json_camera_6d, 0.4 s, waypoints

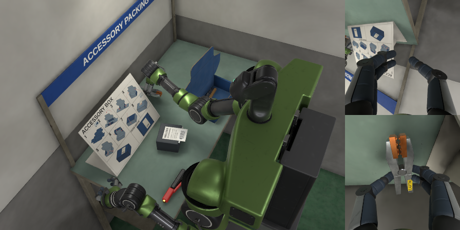R -128 -136 1915, -19 61 77, -35 69 -63, 33, tips 0 -25 145, 12 25 147, -12 26 146. L -275 297 1440, -35 -18 92, -79 58 -19, 26, tips 0 22 145, 12 -21 146, -12 -21 147. Base. Camera 2259, -5 -65 -76
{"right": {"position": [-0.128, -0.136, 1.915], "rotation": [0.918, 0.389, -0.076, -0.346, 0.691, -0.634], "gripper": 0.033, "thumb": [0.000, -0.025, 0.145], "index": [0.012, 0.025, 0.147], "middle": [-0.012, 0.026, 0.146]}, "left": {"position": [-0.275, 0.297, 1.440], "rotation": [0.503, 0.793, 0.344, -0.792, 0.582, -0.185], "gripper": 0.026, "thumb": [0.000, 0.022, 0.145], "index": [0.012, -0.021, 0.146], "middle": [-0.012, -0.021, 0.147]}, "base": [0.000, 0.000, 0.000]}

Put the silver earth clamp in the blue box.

{"right": {"position": [-0.129, -0.148, 1.901], "rotation": [0.914, 0.397, -0.084, -0.357, 0.688, -0.632], "gripper": 0.019, "thumb": [0.000, -0.002, 0.137], "index": [0.012, 0.005, 0.141], "middle": [-0.012, 0.006, 0.140]}, "left": {"position": [-0.276, 0.297, 1.440], "rotation": [0.504, 0.794, 0.339, -0.790, 0.583, -0.191], "gripper": 0.027, "thumb": [0.000, 0.022, 0.145], "index": [0.012, -0.022, 0.146], "middle": [-0.012, -0.021, 0.146]}, "base": [0.000, 0.000, 0.001]}
